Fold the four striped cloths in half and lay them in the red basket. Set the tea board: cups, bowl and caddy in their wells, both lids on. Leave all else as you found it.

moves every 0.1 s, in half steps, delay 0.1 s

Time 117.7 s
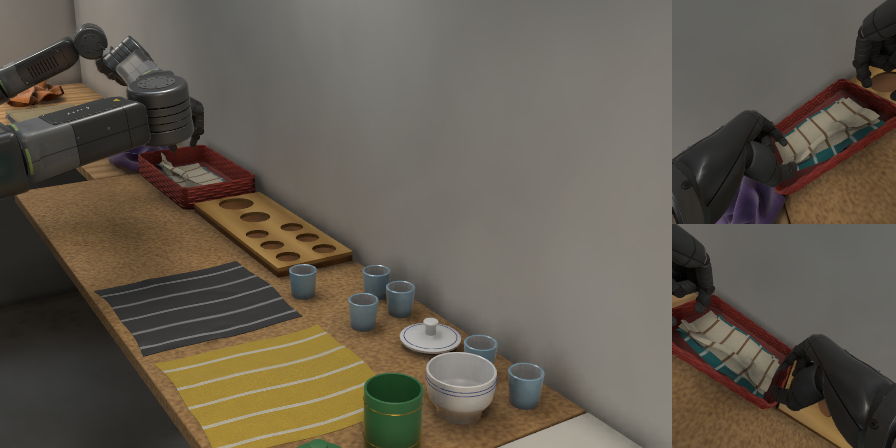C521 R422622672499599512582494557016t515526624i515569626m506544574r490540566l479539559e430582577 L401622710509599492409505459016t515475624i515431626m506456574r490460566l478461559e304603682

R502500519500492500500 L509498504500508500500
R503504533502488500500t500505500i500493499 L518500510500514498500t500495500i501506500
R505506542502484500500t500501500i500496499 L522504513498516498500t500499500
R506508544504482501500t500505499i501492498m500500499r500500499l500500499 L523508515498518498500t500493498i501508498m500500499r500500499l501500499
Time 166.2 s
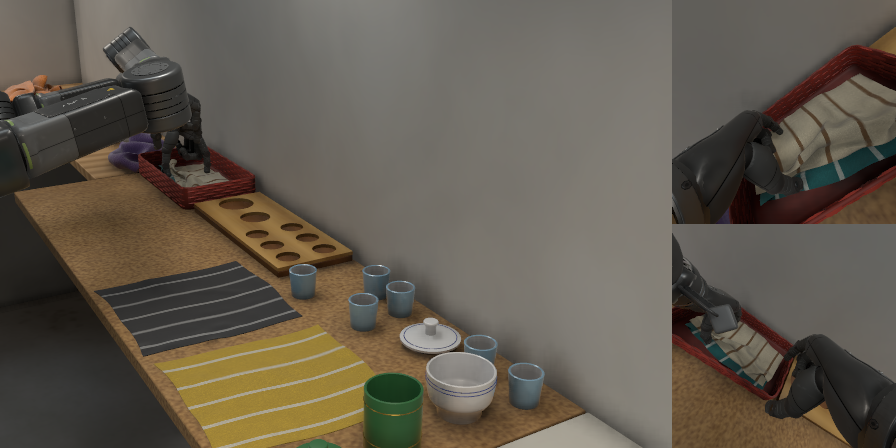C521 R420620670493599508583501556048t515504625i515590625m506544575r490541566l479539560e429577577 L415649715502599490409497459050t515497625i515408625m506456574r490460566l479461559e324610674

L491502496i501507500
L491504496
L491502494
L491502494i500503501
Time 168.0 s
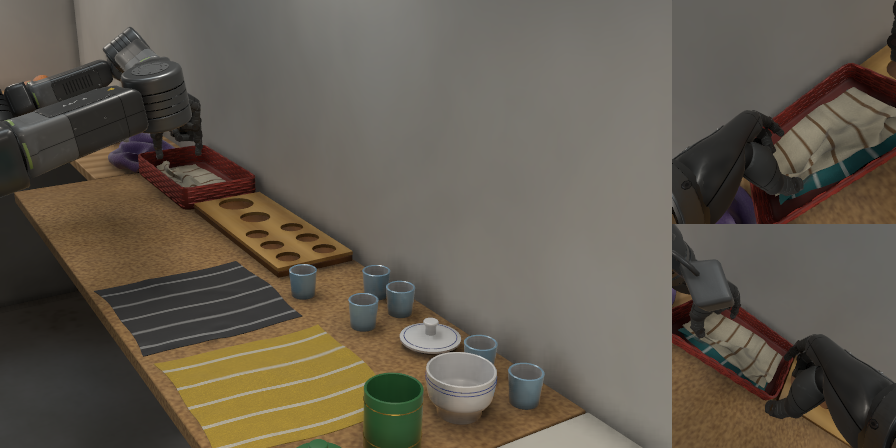C521 R420620670493599508583501556048t515504625i515590625m506544575r490541566l479539560e429577577 L412635714502599490409497459049t515497624i515410626m506456574r490460566l479461559e320605677

L468444489
L464450486500500498500
L459458482
L453464479
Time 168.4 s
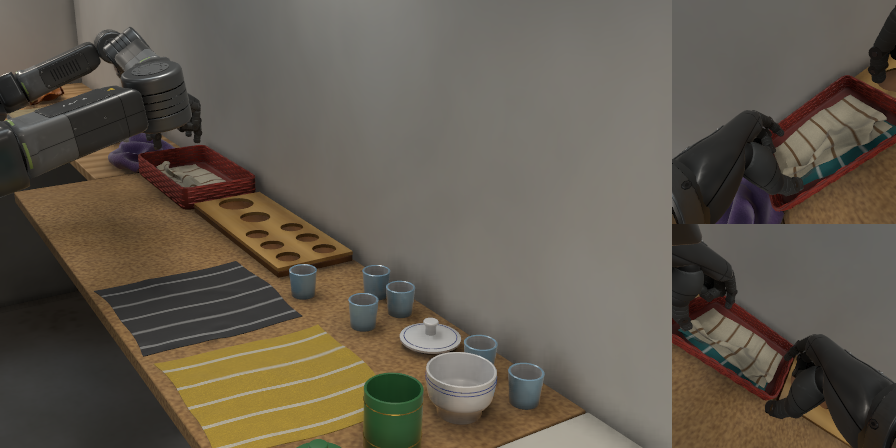C521 R420620670493599508583501556048t515504625i515590625m506544575r490541566l479539560e429577577 L406625712504599490409500459049t515497624i515410626m506456574r490460566l479461559e313603680

L457472480e458496513
L465480482
L480488489
hold
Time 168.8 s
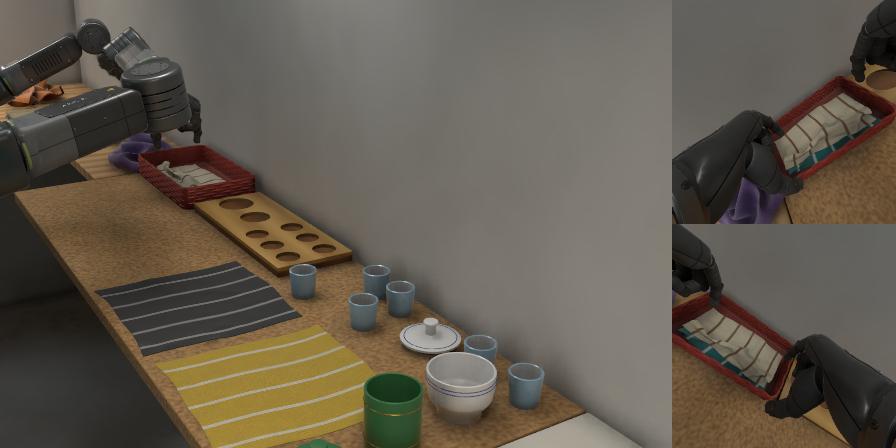C521 R420620670493599508583501556048t515504625i515590625m506544575r490541566l479539560e429577577 L398620709504599490409500459049t515497624i515410626m506456574r490460566l479461559e306603682

hold
hold
hold
hold
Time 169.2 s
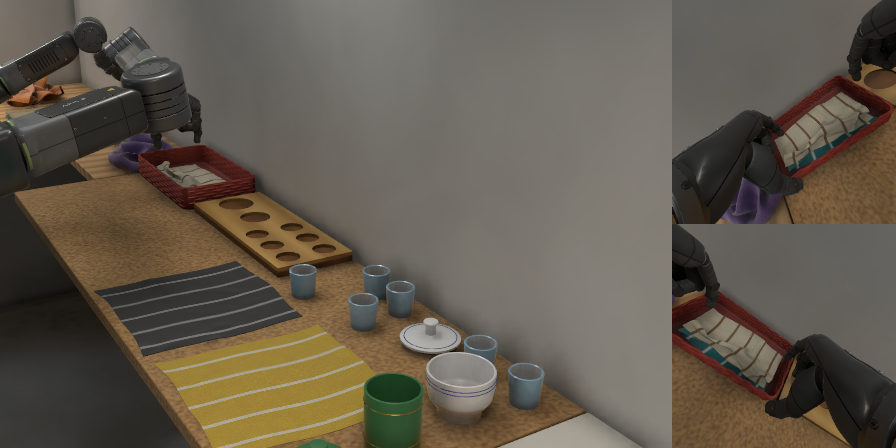C521 R420620670493599508583501556048t515504625i515590625m506544575r490541566l479539560e429577577 L398620709504599490409499459049t515497624i515410626m506456574r490460566l479461559e306603682

hold
L503496497
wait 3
R499496477t500502500i500497500 L499496479t500498500i500502500
R498494454t500507500i500492500 L498492456t500492500i500507500
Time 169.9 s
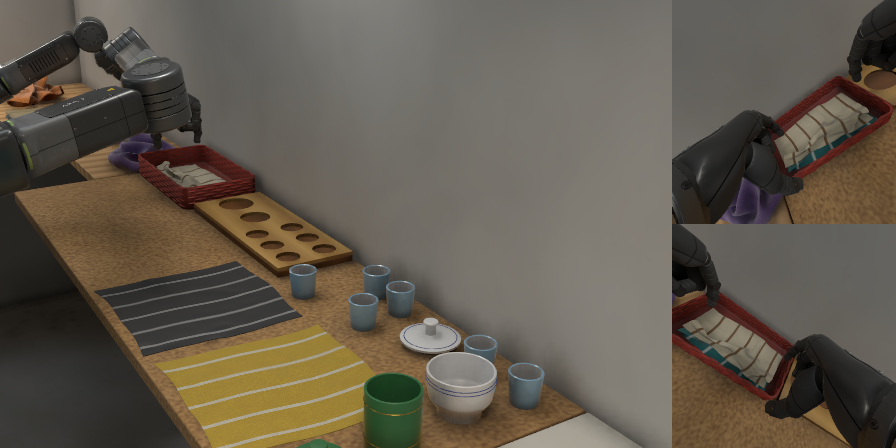C521 R420620670493599508583501556047t515504625i515589625m506544575r490541566l479539560e429577576 L398620708504599490409499459049t515497624i515410626m506456574r490460566l479461559e306603682

R500488426t500511500i500488500 L498490428t500489500i500511500
R502486408t500510500i500490500 L500486408t500489500i500511500
R504488398500502500500t500503500i500495500 L503488398t500498500i500502500
R505490397t500502500i500498500 L505490397500500500500t501489499i501511499m500500498r500500498l500500499
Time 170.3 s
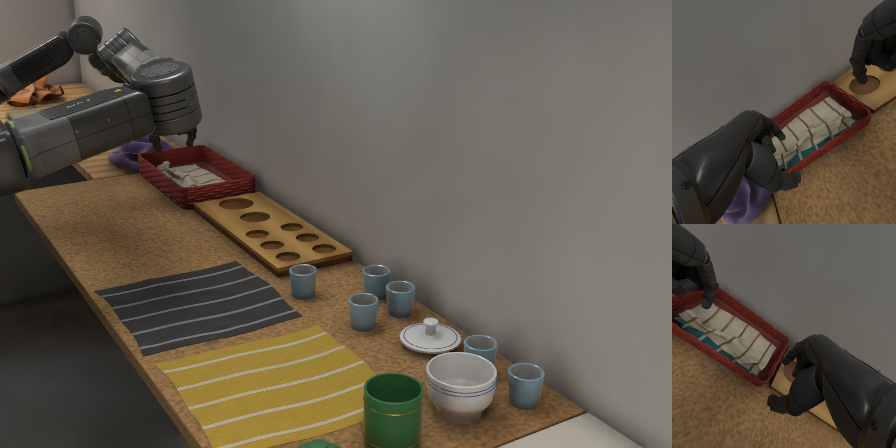C521 R420618656494599509583500556031t515514625i515577625m506544575r490541566l479539560e438575564 L398618695504599490409500459032t515486625i515422626m506456574r490460566l479461559e304605682

R506492399500500500500t500502500 L509492397t500498500i500502500m500501500r500499500l500501500
R510494400t500499500i500499500 L511494398t500498500m500500501r500500501
R515496399t500504499i500494499m500500499l500500499 L515494399m500500501r500500501l500500501
R516496401t500502500i500499500l500500499 L516496403500500500500
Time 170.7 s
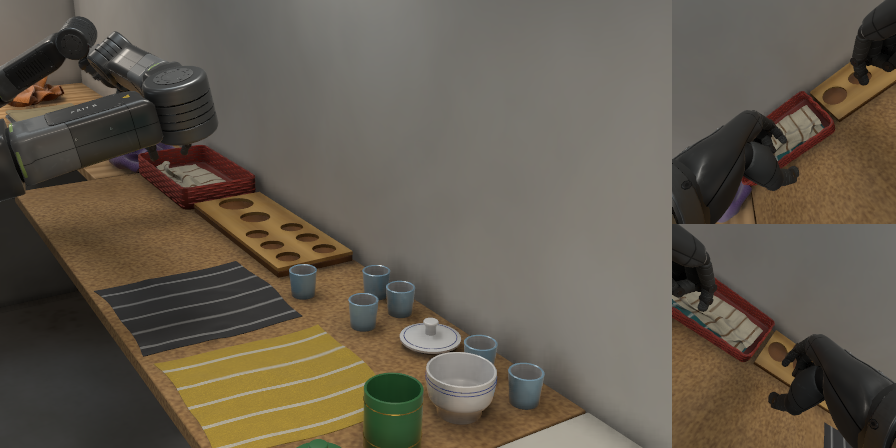C521 R422617634494599509583500556029t515516624i515575625m507544574r490541566l479539560e444575547 L400617673504599491409500459027t515483624i515424626m506457574r490460566l478461560e308606681

R520498404i500501500l501500500 L520498404e540496488
R522500402l500500501 L524500403
R526502401m500500501 L526502403
R530504404i500501500 L528504404
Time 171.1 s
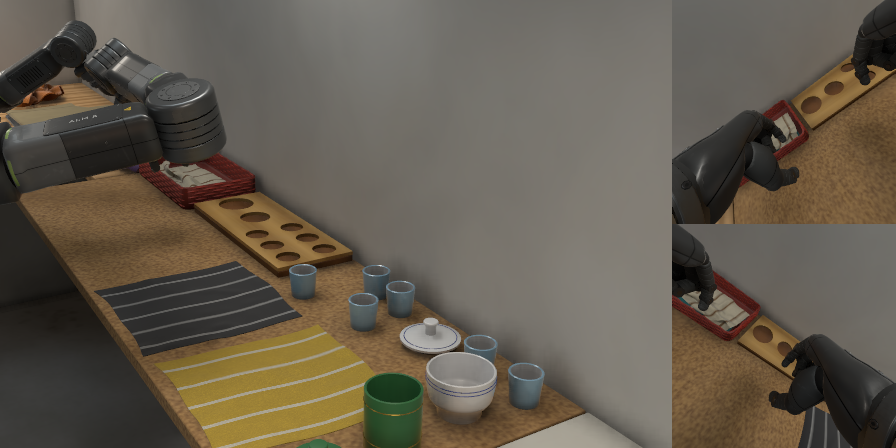C521 R426617618494599509583500556027t515517625i515575625m507544574r490541566l479539560e448577528 L404617656504599491409500459028t515483624i515424626m506457574r490460566l478461560e317606678

R531506407 L532506405
R532508405 L534508405
R534508405 L534508405
R534508405 L532508405
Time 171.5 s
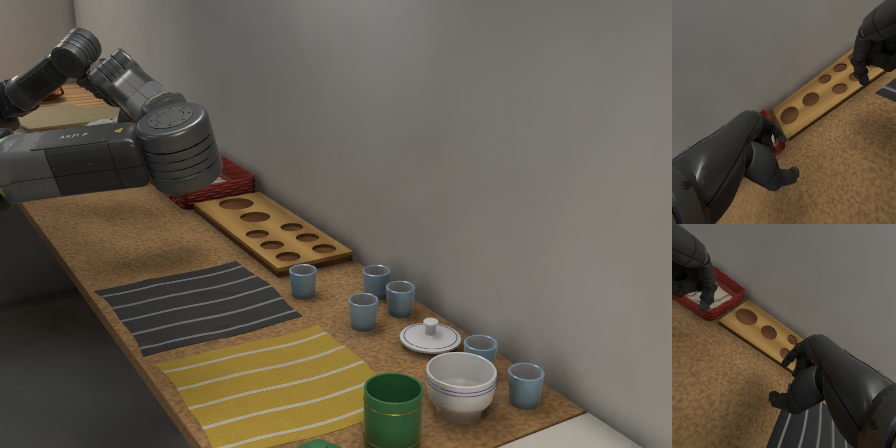C521 R433619599494599509583500556028t515517625i515576625m507543575r490541566l479539560e446582506 L411619638504599491409500459028t515483624i515424626m506457574r490460566l478461560e330606672

R533510407 L531508407
R531510407 L531510407e562494454
R531512407 L531512407e557478456
R529512406 L531512407e553468455
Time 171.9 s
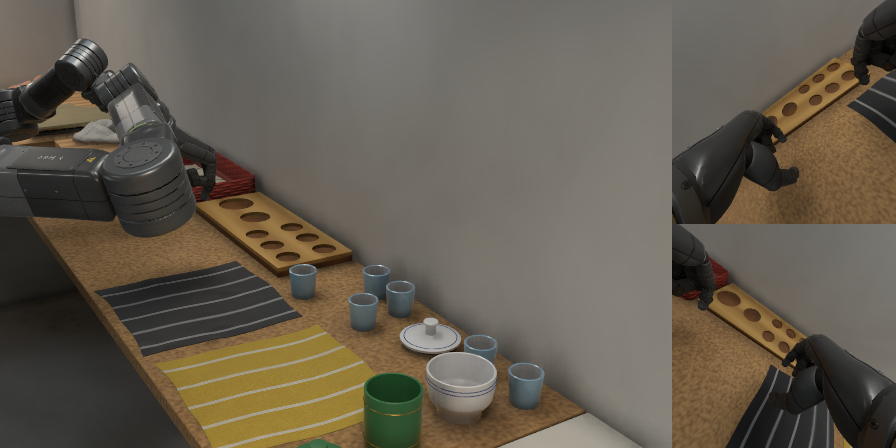C521 R440622578494599509583500556028t515517625i515576625m507543575r490541566l479539560e438587483 L419622617504599491409500459028t515483624i515424626m506457574r490460566l478461560e342604663

R530514404 L530514404e555472449
R530514404 L530514402e553462446
R530518404 L530518404e549444447
R530520404e407530422 L530520404e546426443
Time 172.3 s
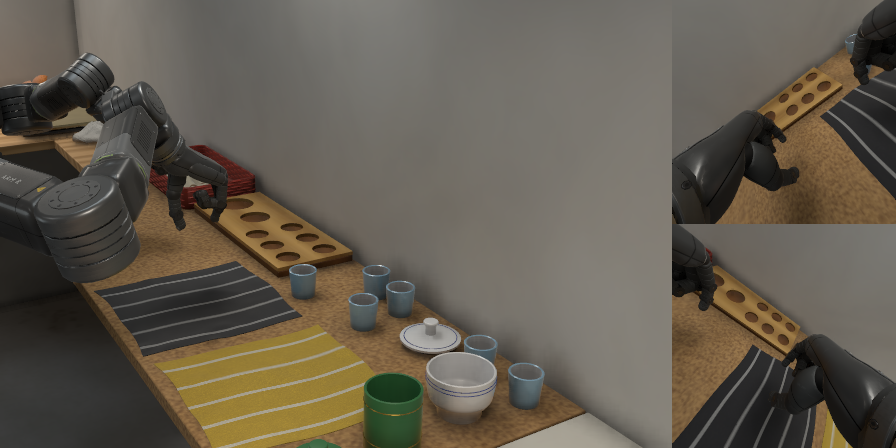C521 R447625560494599509583500556028t515517625i515576625m507543575r490541566l479539560e422592464 L426625598504600491409500459028t515483624i515424626m506457574r490460566l478461560e352596653

R527526408 L527524410e540428439
R528528412 L526528414e540448433
R524538419 L522536421e538484431
R521544427 L518546428e533512436
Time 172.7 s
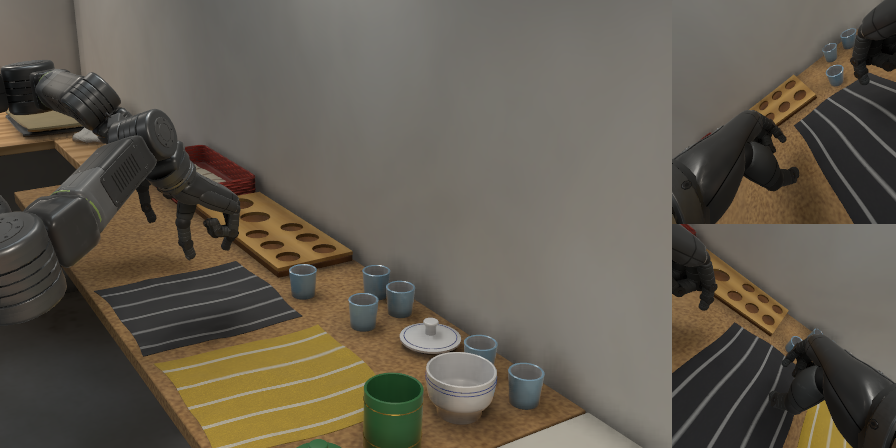C521 R452630544494599509583500556028t515517625i515576625m507543575r490541566l479539560e405597453 L431630583504600491409500459028t515483624i515424626m506457574r490460566l478461560e360586640

R515544444 L515546444
R509540461 L509540461
R502524482 L502524480
R499510494
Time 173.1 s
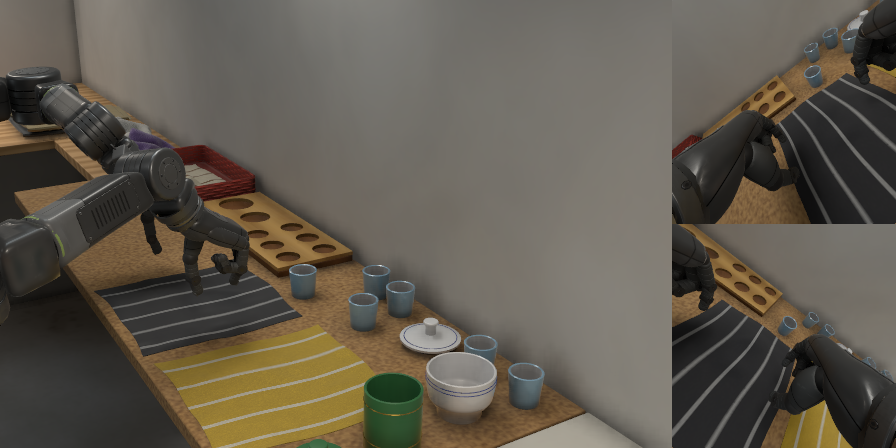C521 R455639534494599509583500556028t515517625i515576625m507543575r490541566l479539560e397598449 L433639572504600491409500459028t515483624i515424626m506457574r490460566l478461560e364590633

hold
hold
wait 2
L500498502
R499496506 L497498503
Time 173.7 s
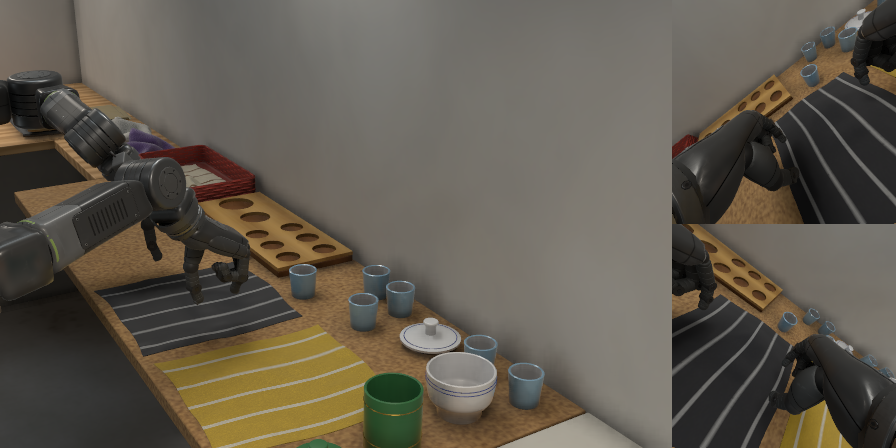C521 R455640533494599509583500556028t515517625i515576625m507543575r490541566l479539560e397598449 L434639572504599491409500459028t515483624i515424626m506457574r490460566l478461560e364590633

R498496508 L497500505
hold
R498498502
hold
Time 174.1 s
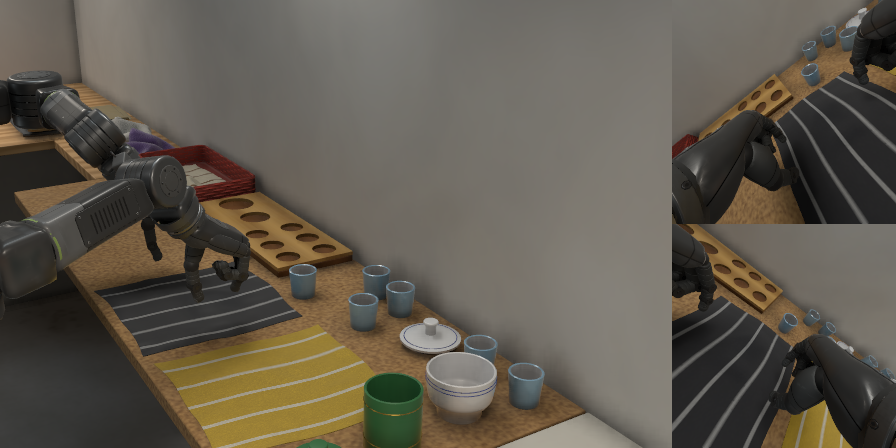C521 R455640534494599509583500556028t515517625i515576625m507543575r490541566l479539560e397598449 L433640572504599491409500459028t515483624i515424626m506457574r490460566l478461560e363590633

hold
R500520500 L500518500
R502542498 L502540498
R504556499e500502500 L502556498e502544492
R504552499498500500500e502504500 L502552498e499552494
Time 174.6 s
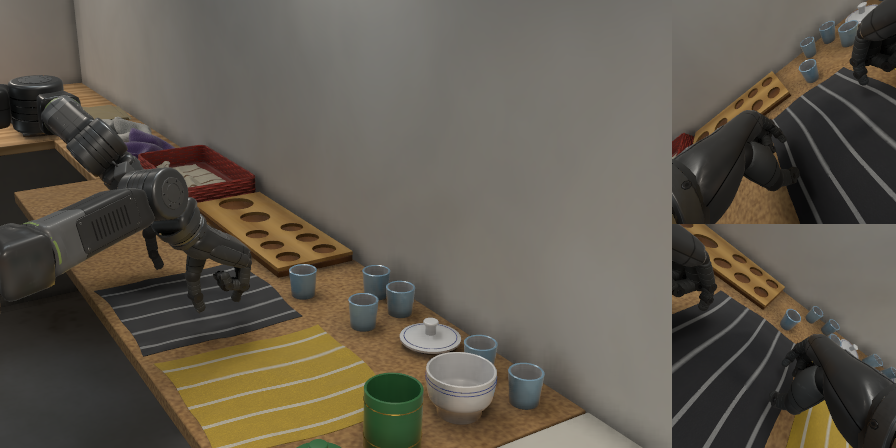C521 R456648534494599509583500556028t515517625i515576625m507543575r490541566l479539560e397598449 L434648572504599491409500459028t515483624i515424626m506457574r490460566l478461560e364594633

R502534500 L500534500e499542496
hold
hold
hold
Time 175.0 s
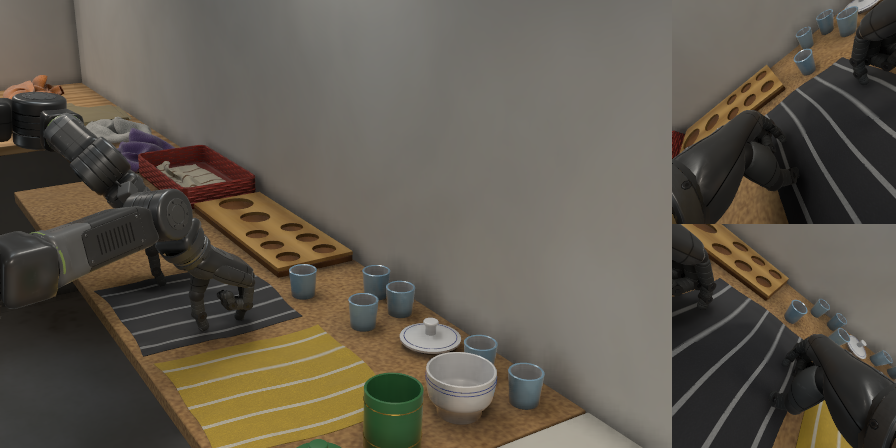C521 R456651534494599508583501556028t515517625i515576625m507543575r490541566l479539560e398598449 L434651572504599491409500459028t515483624i515424626m506457574r490460566l478461560e363600632

hold
R498500502 L500500500
R498502502 L500502500
R498504502 L498504500
R498506502 L498506500
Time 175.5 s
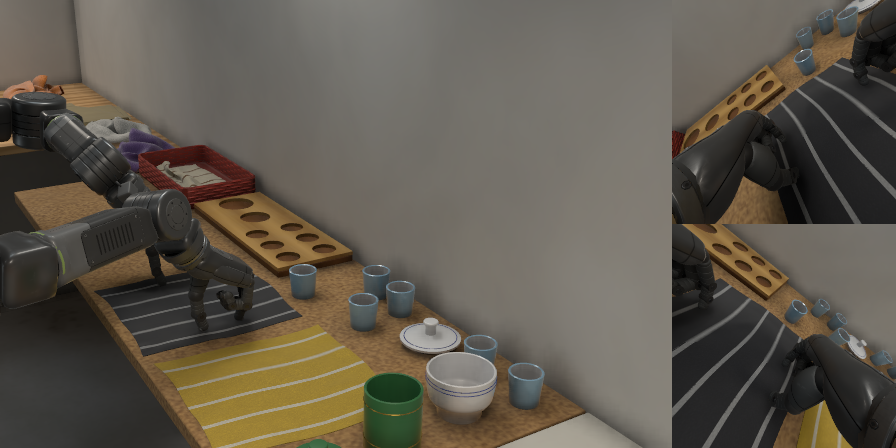C521 R456651534494599508583500556028t515517625i515576625m507543575r490541566l479539560e398598449 L434651572504599491409500459028t515483624i515424626m506457574r490460566l478461560e363600632

R498506502 L498506500
L498508500
Li500501500
hold
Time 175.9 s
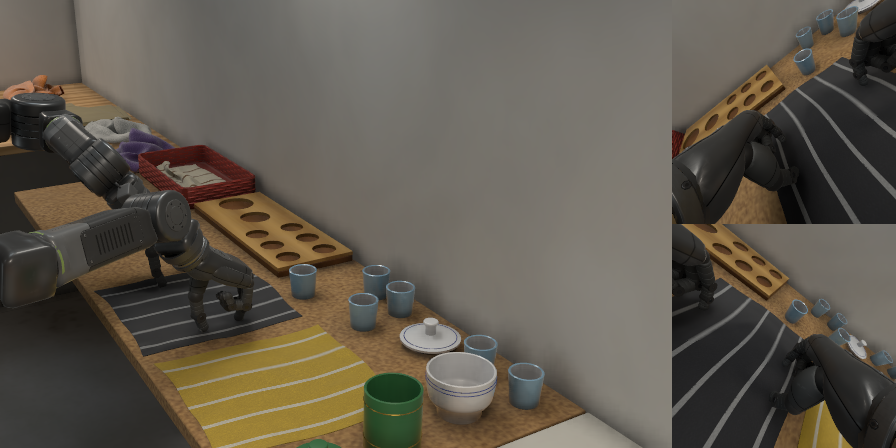C521 R456652534494599508583500556028t515517625i515576625m507543575r490541566l479539560e398598449 L434651572504599491409500459027t515482624i515424625m506457574r490460566l478461560e363600632

L498506500
Li500501499
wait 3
Rt501501500
R498504500500500502500i501500501 L500506502498502502500i500500501
L500504502497502503500
Rt501501499
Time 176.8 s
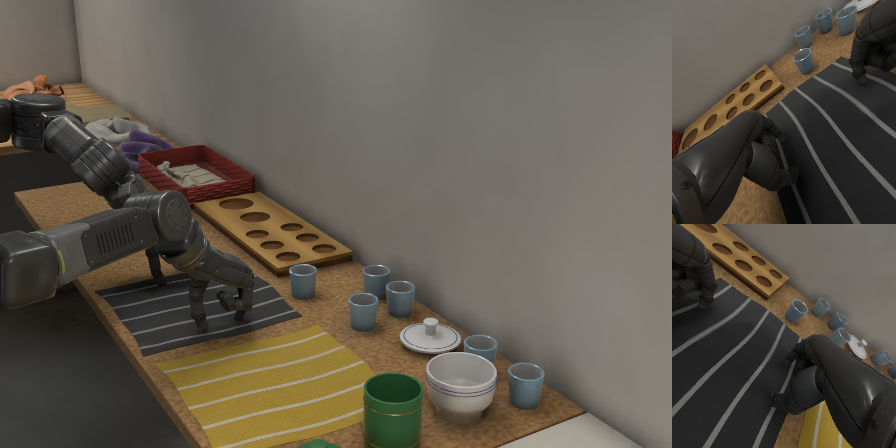C521 R456651534494599508583500556027t515518625i515576626m507543575r490541566l479539560e398598449 L434651572503599489409498460027t515483624i515425625m506457574r490460566l478461560e363600632

R498506502500498502500 L500506502
Rt499499500 Li500499500
R498504502
Ri500501500
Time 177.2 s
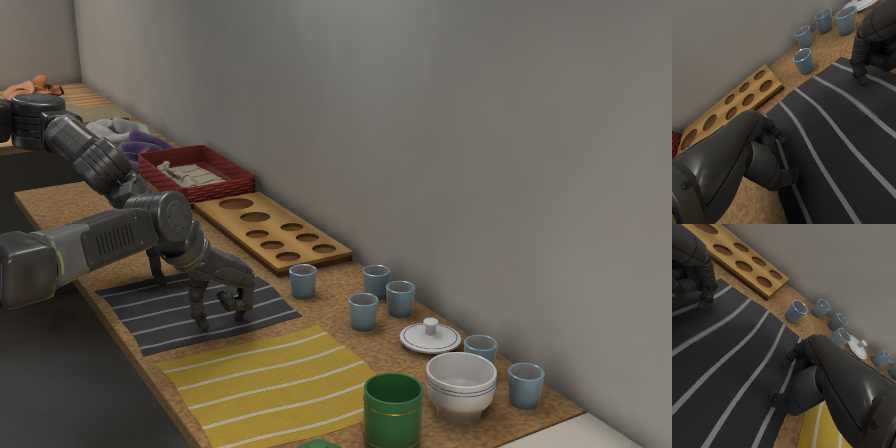C521 R456651534494599509582500557028t515517624i515576626m507543575r490541566l479539560e398598449 L434651572503599490409499460027t515483624i515425625m506457574r490460566l478461560e363600632

L498504502
Li500498501
Ri500501500
Li500498501
hold
R498504502 Li500497500
R498506502
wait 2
Rt501500500
L500506502
R498504502
hold
Ri501501500 Li499497500
hold
Li499496500
hold
R498506502500500500500 Li500496501
L500506502500500500500
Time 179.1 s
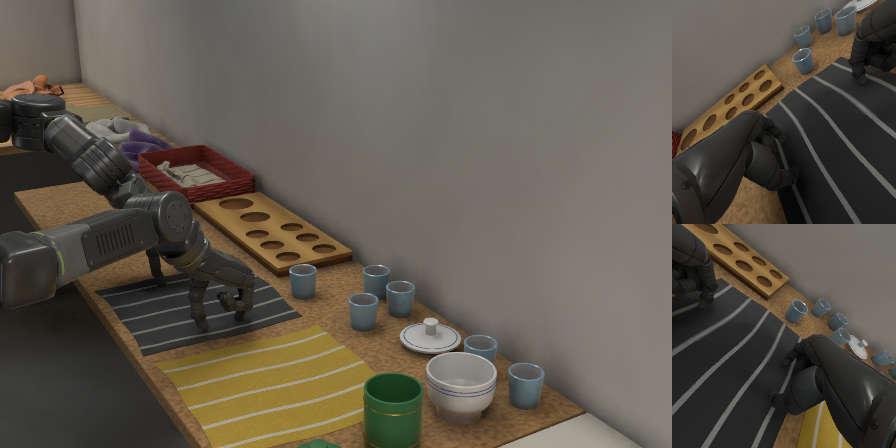C521 R456652534494599509583500556028t515517624i515576625m507543575r490541566l479539560e398598449 L434651572503599490408499460027t515483624i515424625m506457574r490460566l478461560e363600632

Rt500501500
L500506502
hold
Ri499500500
Rt499500500
hold
R498506502
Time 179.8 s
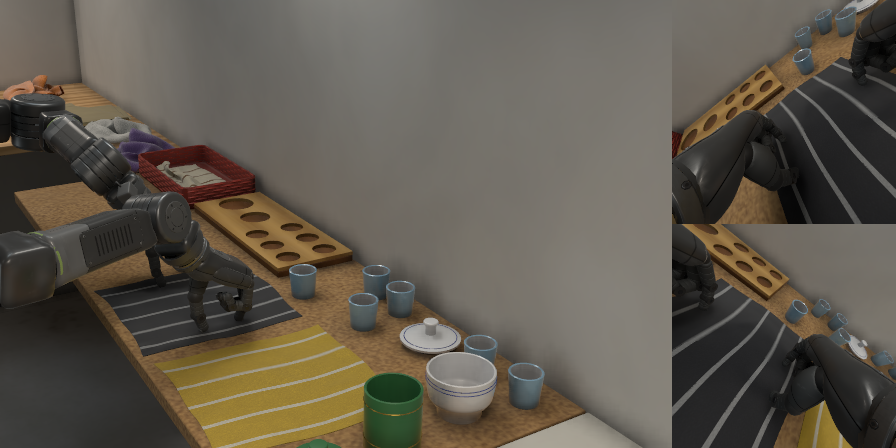C521 R456652534494599509582500557027t514518624i514577625m507543575r490541566l479539560e398598449 L434651572504599490409499460027t515483624i515424625m506457574r490460566l478461560e363601632

Rt500500501
Rt500505500i500495500 Lt500495500i500504500
R498504502 Li500505500
Rt501505500i501495500 Lt500495500i500505500
Ri501494500 Lt500495500i500506500
Rt501501500 L498504502t500495500i500506500
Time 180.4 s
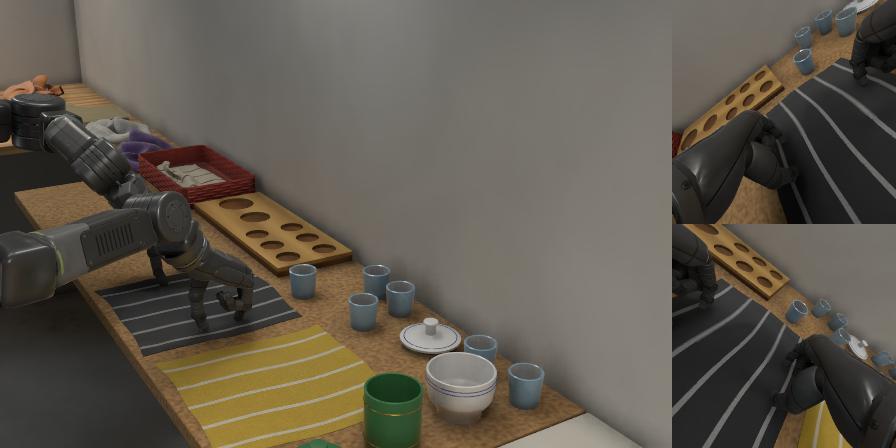C521 R456651534494599509582500557026t514518625i515575626m507543575r490541566l479539560e398598449 L435651572504599490409499460023t515479625i515426626m506457574r490460566l478461560e363600632

Ri500494500 Lt500495500i500507500
Ri500494500 Lt500495500i500502500
R498504500i500493500 L496506501t500495500i500502499
Ri501492500 Lt500495500
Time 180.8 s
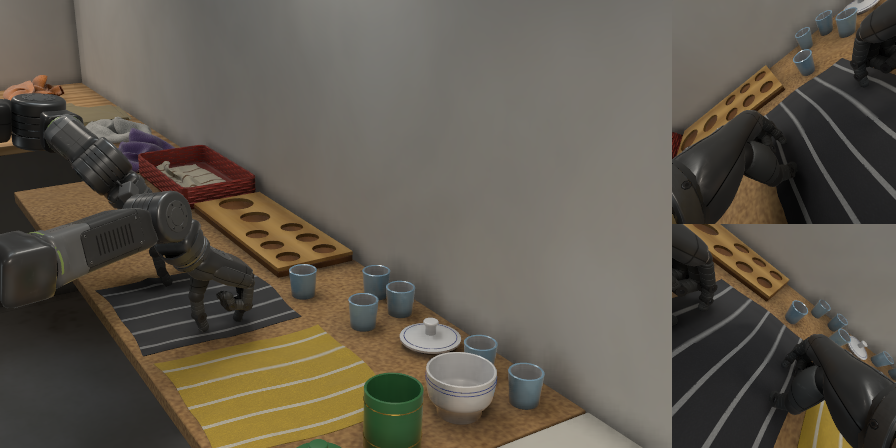C521 R456651534494599509582500557026t515518625i514573626m507543575r490541566l479539560e398598449 L435651572504599490409500460017t515474625i515426626m506457574r490460566l478461560e363600632

Rt501512498i502487497m500500498r500500499l500500499 Lt500495499
Rt502523495i504476493m500500497r500500497l501500497 Lt500494500i500501500
Rt503530491i505469488m500500497 L500504502
R498504502t502525492i503480492m500500497r500500497l501501497 Lt500494498i501507499
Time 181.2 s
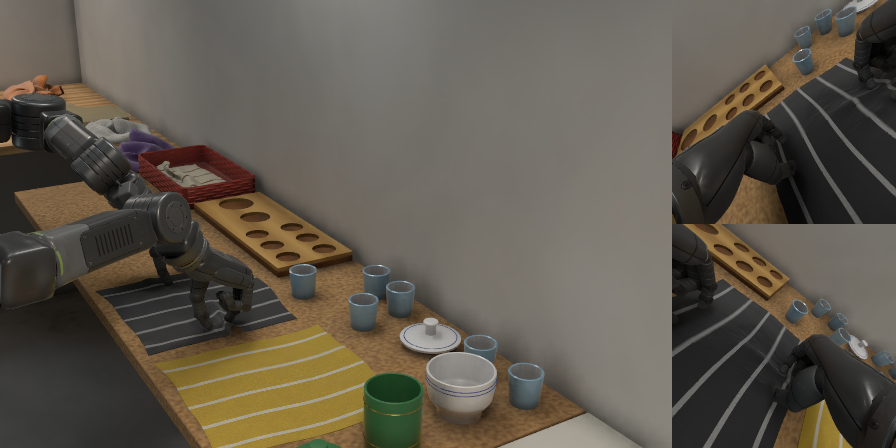C521 R456652533494599509582500557000t517537621i518551620m507544572r490541563l479539558e397598449 L434651572503599490409499460015t515472625i515426626m506457574r490460566l478461560e363600632

Rt501515494i501488495m500500497r500500497l501500497 Lt501482494i502519496m500500497r500500497l501500498
Rm500500497l500500498 Lt503472489i504528491
R500502502t501516494i502486495m500500497r500500497l500500498 Lt503477490i504525491m500500497r500500497l501499497
Rt502518494i503485494m500500497l500500498 L498500500m500500497r500500497
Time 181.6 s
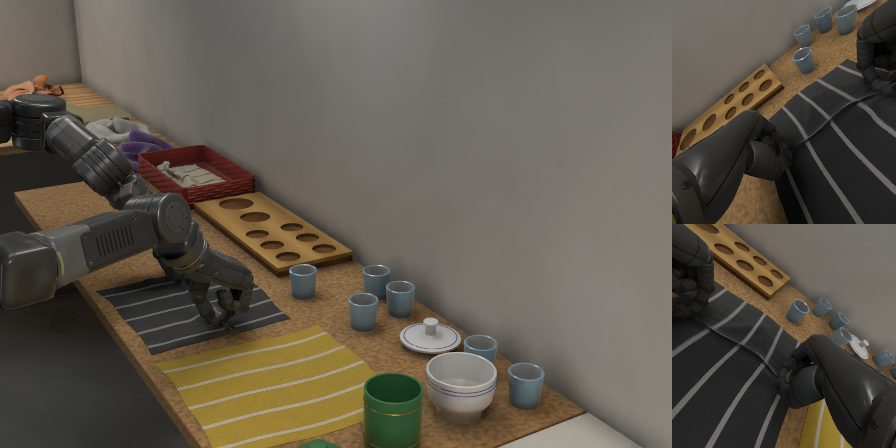C521 R456652534494599509582500557000t516537622i518551621m507544568r490540560l479540554e398598449 L435652572503599490409499460000t516456620i518442622m506457571r490460563l479460557e363601632

R500504500t502519493i503484493m500500497r500501497l500501498 L498502500t502485494i502516494m500500497r500500497l501500497
Rt502521492i503483492m500500497l500501498 Lm500500497r500500497l500500498
Rt502522492m500500497r500501498 L498504502t502484493i502518493m500500497r500500497l500500498
Rt502522491i503482491m500501498l500501499 Lt502482492i503519492m500500497r500499497l500500498
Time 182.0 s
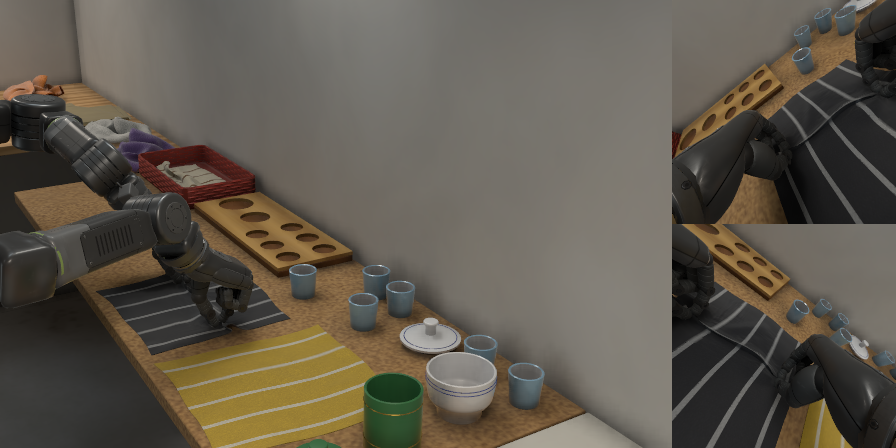C521 R456652534494599509582500557000t516537622i518550622m507544564r490541557l478541552e398598449 L434652572503599490408499460000t516456621i517442623m506456567r490460560l479460554e363601632

Rr499501499l500501499 L500506502m500500497l500499498
Rt502523491i503481491m500501499 Lm500500497r500499498l500499498
Rr499501499 Lm500499498l500499498
R500504498t502524490i503481490r500501499 Lr500499498
Ri504480490 Lm500499499l500499499
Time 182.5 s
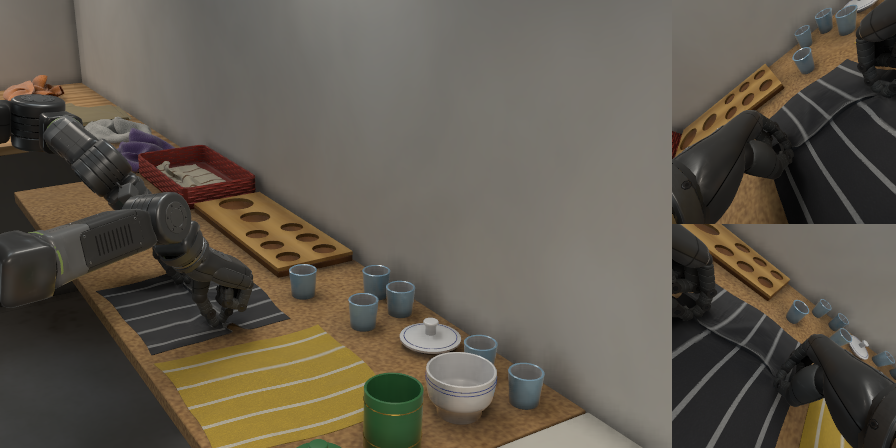C521 R456652534494599509582500557000t516536623i517549623m507545563r490543556l478542551e398598449 L434652572504599490409499459000t519456621i521442623m506455563r490458556l478458551e363601632

Rt502525489 L500504500r499499499
Lr499498500
Rt502526489i504480489
Lr500499500
Ri504479489
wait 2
Rt502527489 L498498500500500500500t499485493i499518492m500500501l500500501
L496496499t498498499i498508497m500501505r500500503
Rt502528488i504479488 L496494499t497513503i497496501m500502508r500504506l501501504
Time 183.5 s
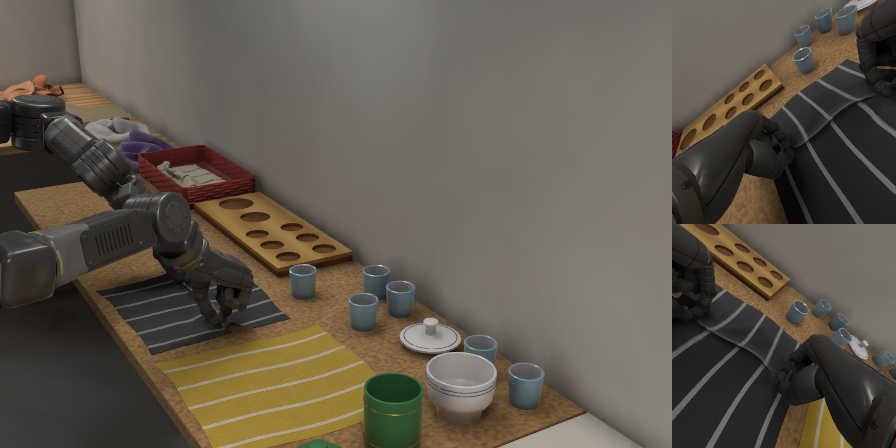C521 R456652534494599509582500557000t516536624i518549623m507545563r490543556l478542551e398598449 L434652572503599490409499459000t519456621i520442624m506455563r490457556l478458551e363601632

Ri504478488 L496492499502500498500t497518503i497490502m500500506r500503508l501502505
L494494499t498518503i496488502m500500506
L493496496t499509501i497494501m500500505r500500504
L493498496m500500502l500500502
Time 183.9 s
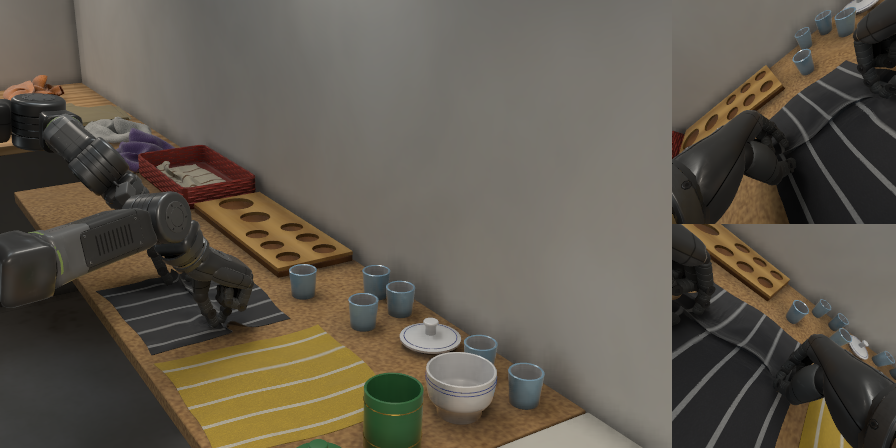C521 R456652534494599509582500557000t516536624i518548624m507545563r490543556l478542551e398598449 L433651571504599491409500460014t515474624i516432625m506457572r490460564l478460556e363600632

L493498496m500500501
Ll500500502
Lt500499500
hold
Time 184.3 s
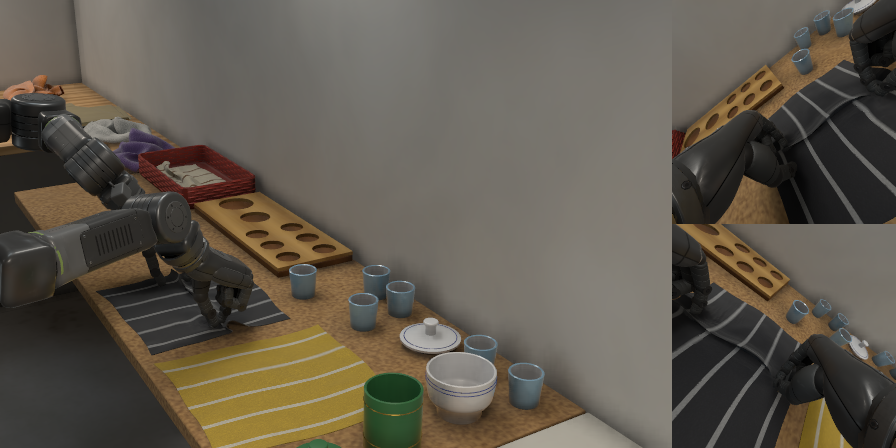C521 R456652534494599509582500557000t516536624i518548624m507545563r490543556l478542551e398598449 L432651571504599491409500459015t515474624i515432625m506457574r490460566l479461560e363600632

Ll501501501
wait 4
L500500502
hold
hold
L500502502
L500508502500498498500
L500510502
L500510502
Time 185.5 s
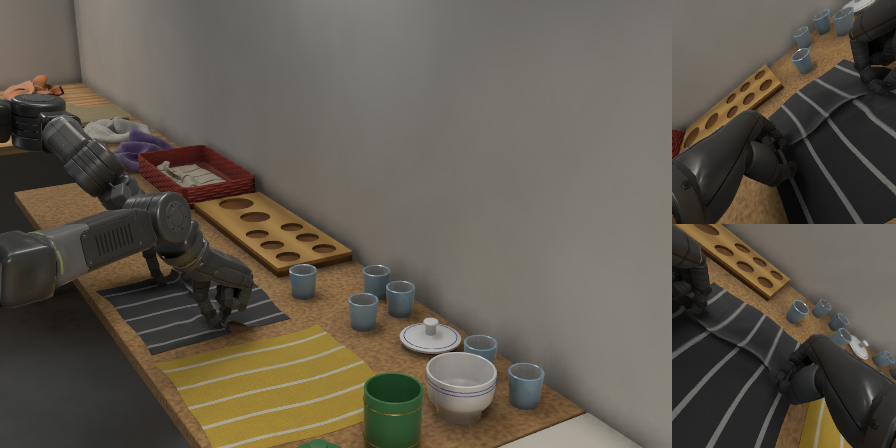C521 R456652534494599509582500557000t516537624i517548624m507545563r490543556l478542551e398598449 L432651571505599491409501459015t515474624i515432625m506457574r490460566l479461560e363601632

hold
L500508502
hold
L500506502
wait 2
Lt500496500i500505500
hold
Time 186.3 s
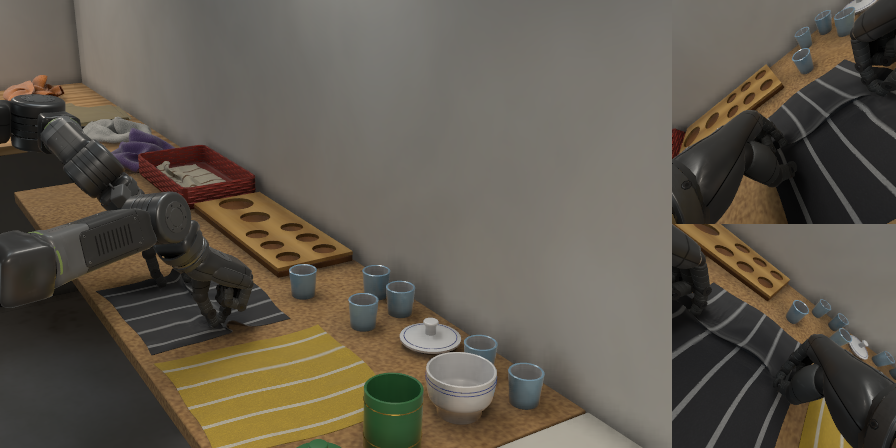C521 R456652534494599509582500557000t516537624i517548624m507545563r490543556l478542551e398598449 L432651571505599491409501459014t515474624i515432626m506457574r490460566l479461560e363601632

Lt500495500i500506500
L500506502t501494500i501507500
Lt501499500i501507500
L502504502i501507500
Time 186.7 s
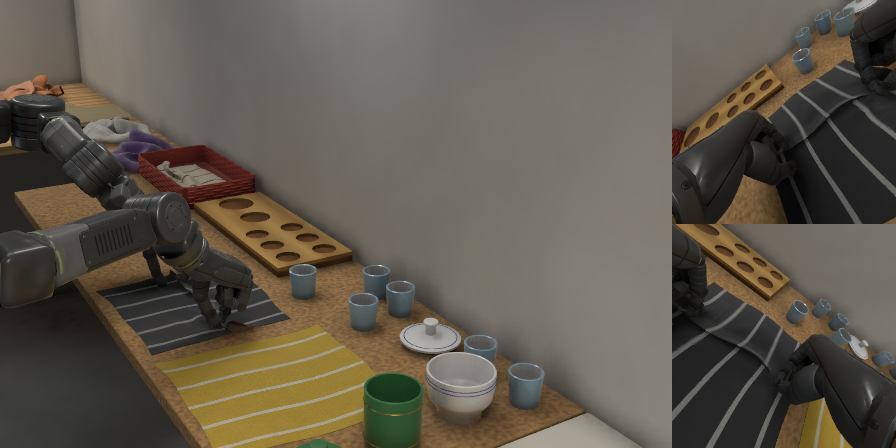C521 R456652534494599509582500557000t516537624i517548624m507545563r490543556l478542551e398598449 L432651571505599491409501459009t515473625i516441626m506457574r490460566l479461560e363601632

Li501507499
Li501508499
L500506502i501507499
Li500505499
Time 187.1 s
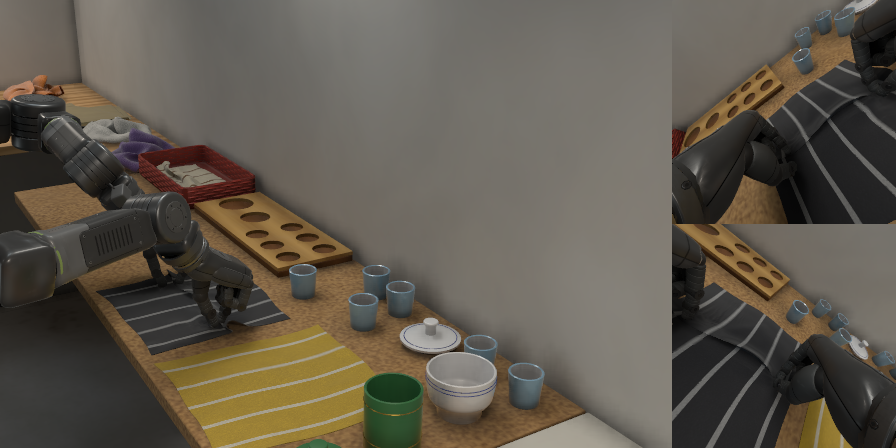C521 R456652534494599509582500557000t516537624i517548624m507545563r490543556l478542551e398598449 L433651571505599491409501459007t515474625i517447626m506457574r490460566l479461560e363601632

Li500505499
L500504502
hold
L500506502t501487497i501507497m500500499r500500499l500500499
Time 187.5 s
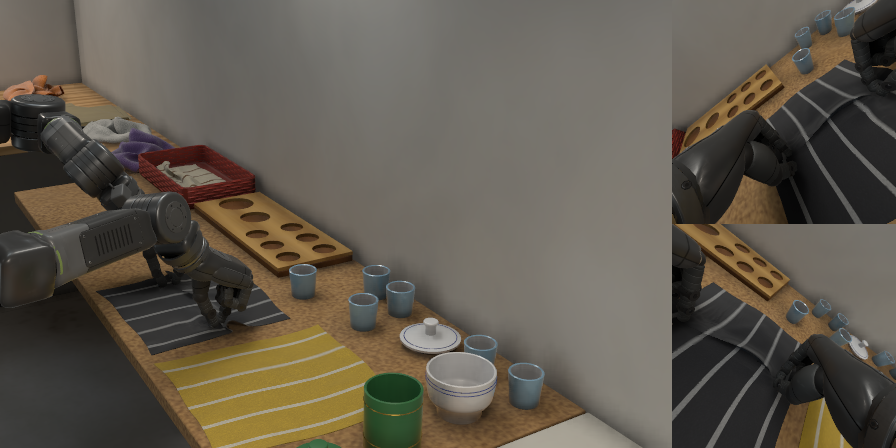C521 R456652534494599509582500557000t516537624i517548624m507545563r490543556l478542551e398598449 L432651571505599491409501459004t515474625i517452625m506457574r490460566l479461560e363601632

Lt502476493i503517492m500500497r500500497l500500497
Lt504468488i505523487l501500497
Lt503473489i504518489m500500497r500500497
Li504518489m500500497r500500497l501499497
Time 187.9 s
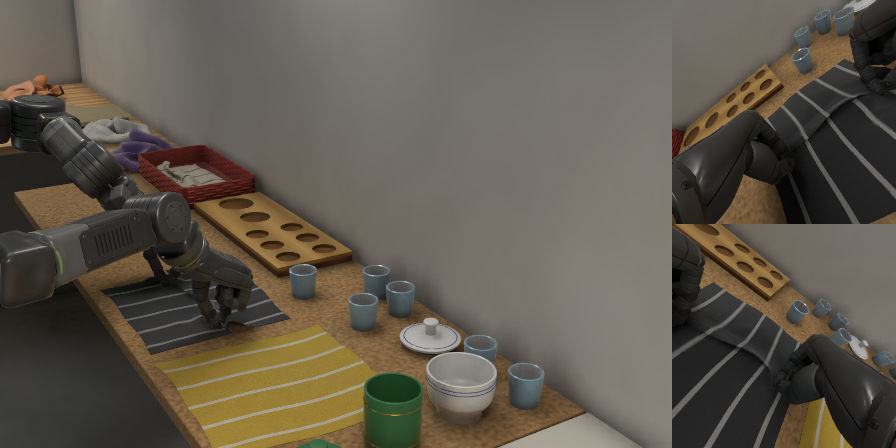C521 R456652534494599509582500557000t516537624i518548624m507545563r490543556l478542551e398598449 L432652571505599491409501459000t514466623i518459622m506457570r490460563l479461556e363601632

Lt504474490m500500497
L501504504i504518489m500500497r500500497l500500498
L501506504i504519489m500500497r500499497l500500498
Lt504473489m500500497l500500498
Lt504471489i504521487m500500497r500499498l500499498
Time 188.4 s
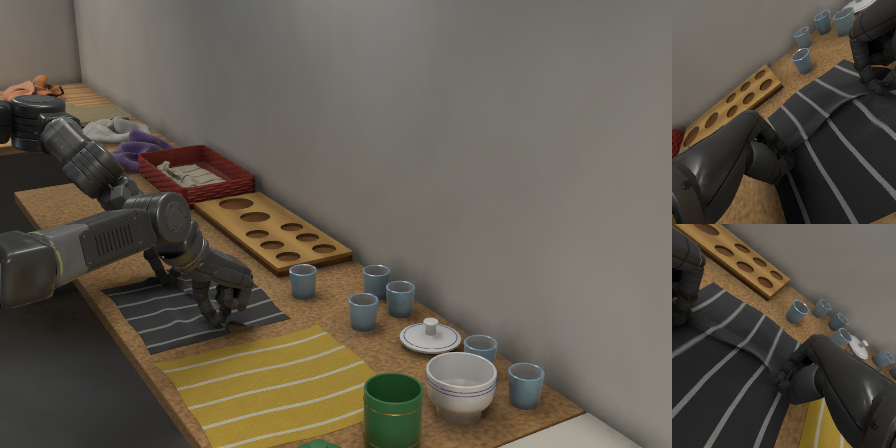C521 R456652534494599509582500557000t516537624i517548624m507545563r490543556l478542551e398598449 L432652570505599491409501459000t514466623i518459622m507457566r490460559l479460553e363601632

Lr500499498
Lm500499498l500499499
Lt505471488r500499499l500499499
Lm500499499r499499499
L502500502500500500500t505472489i504520487
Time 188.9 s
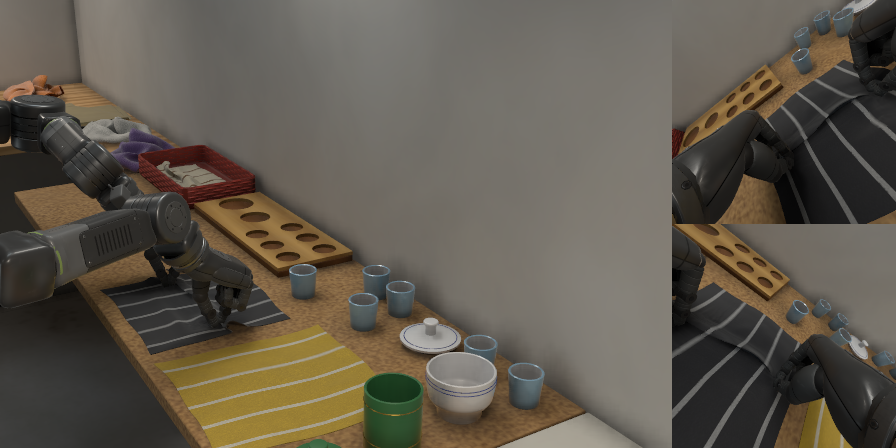C521 R456652534494599509582500557000t516537624i518548624m507545563r490543556l478542551e398598449 L432651570505599491409501459000t513466624i519459622m506455563r490458556l478459551e363601632

L501500504t504481494i502508495m500500502r500500501l500500501
L501500506t502500499i498487502m500501507r500501504l501501503e498514500
L499498506t502514501i497475503m500501507r500502508l501502507e496522499
L499496504t502518501i498476502m500500506r500501507l500501504e498522498
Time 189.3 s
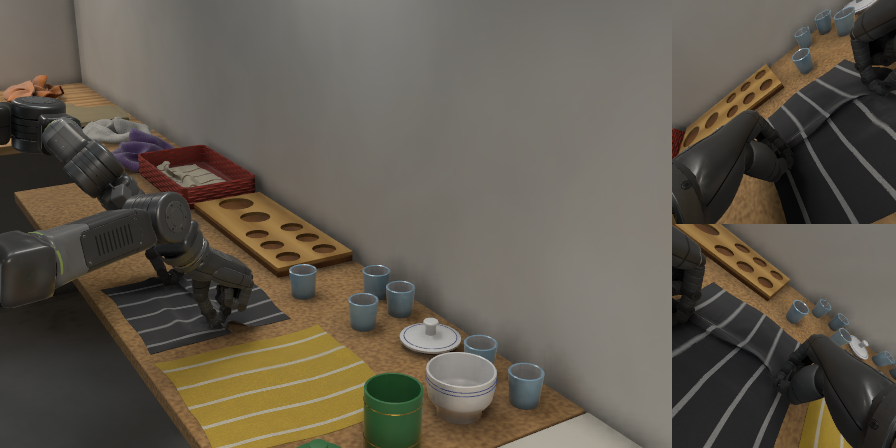C521 R456652534494599509582500557000t516537624i518548624m507545563r490543556l478542551e398598449 L432651571505599491409500459000t514467624i517447624m507456569r490460561l479460555e363603632

L500494502t501514501i498478502m500500502
L502494502t501505500i499484500m500500502r500500502l500500502
Li499489500m500500502r500500502
Lt500499500m500500503r500500501
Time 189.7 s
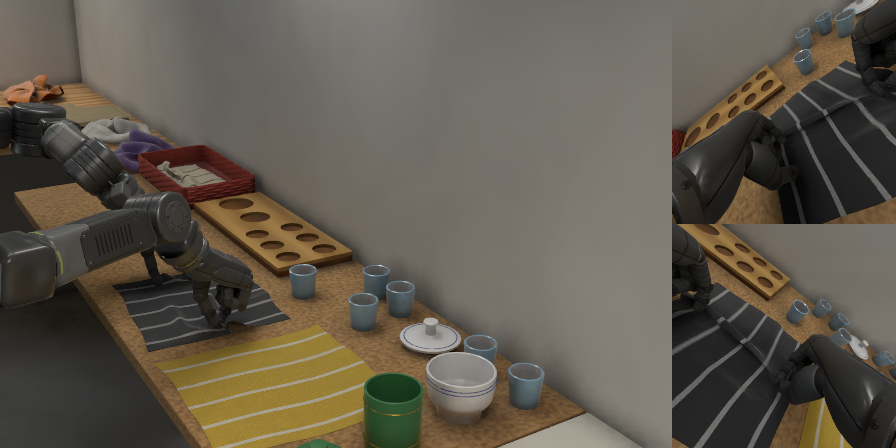C521 R456652534494599509582500557000t516537624i518548624m507545563r490543556l478542551e398598449 L433651571505599491409501459026t515480625i515422625m507456573r490460566l478460558e363604632

L502498502i500502500l500500501
L501498504i500505500
L503498505500500502500
L503500505
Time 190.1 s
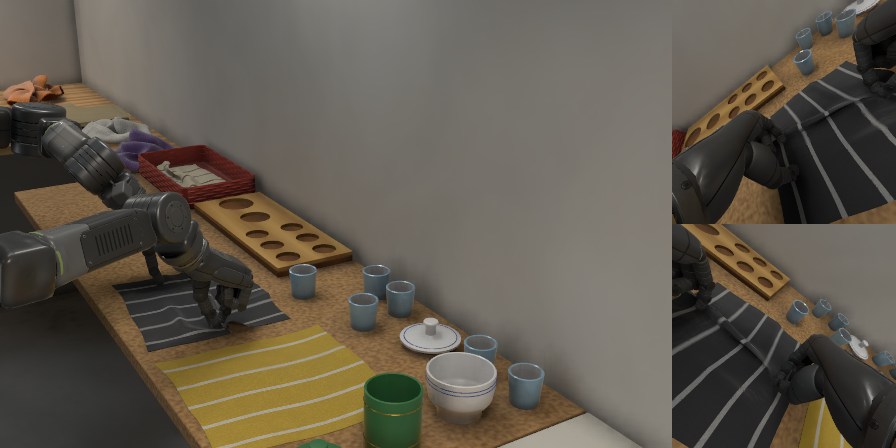C521 R456652534494599509582500557000t516537624i518548624m507545563r490543556l478542551e398598449 L433650572505599491409500459023t515479625i515426625m507456574r490460566l478460559e363604632

hold
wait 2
L500500502
L500504500
L500508500
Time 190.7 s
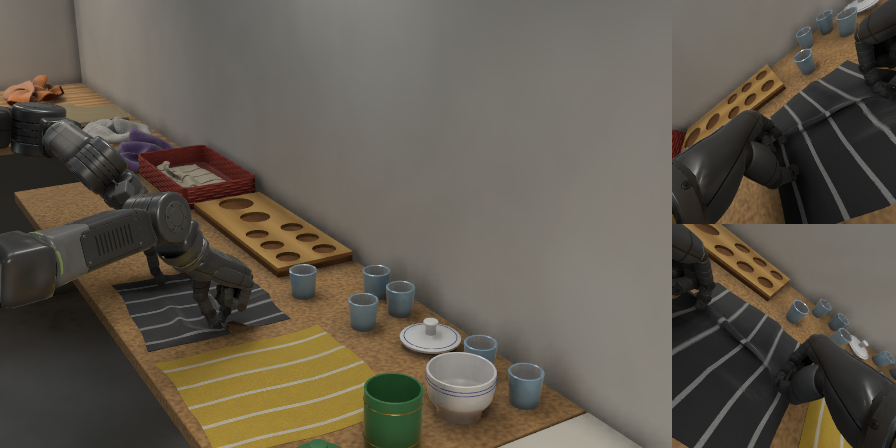C521 R456652534494599509582500557000t516537624i518548624m507545563r490543556l478542551e398598449 L433651572504599491409500459023t515479625i515426625m507456574r490460566l478460559e363604632

L500510498
L500510498498500502500
hold
L498506500
